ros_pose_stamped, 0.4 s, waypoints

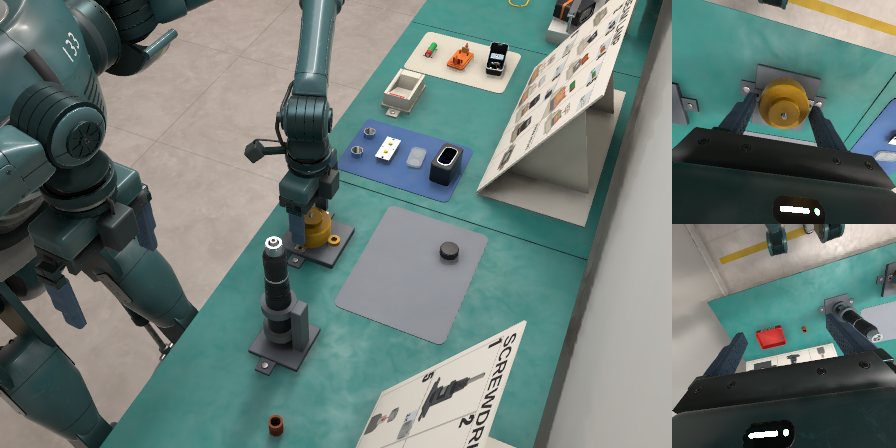R 323 -142 1088, 0 0 -100, 0 100 0, 110. L 358 229 846, 0 0 -100, -4 100 0, 74. Base. Camera 758 -466 1692, -31 61 -73, 89 46 1
right_pose: {position: {x: 0.3228, y: -0.1420, z: 1.0877}, orientation: {x: -0.001, y: -1.000, z: -0.001, w: 0.000}}
right_gripper: {position: 0.1100}
left_pose: {position: {x: 0.3579, y: 0.2291, z: 0.8465}, orientation: {x: -0.021, y: 1.000, z: 0.001, w: 0.001}}
left_gripper: {position: 0.0742}
base: {forward: 0.0000, left: 0.0000, turn_left: 0.000}

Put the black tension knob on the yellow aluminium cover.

right_pose: {position: {x: 0.3228, y: -0.1420, z: 1.0876}, orientation: {x: -0.001, y: -1.000, z: -0.001, w: 0.000}}
left_pose: {position: {x: 0.3579, y: 0.2291, z: 0.8505}, orientation: {x: -0.038, y: 0.999, z: 0.001, w: 0.001}}
left_gripper: {position: 0.0787}
base: {forward: -0.0001, left: -0.0001, turn_left: 0.000}
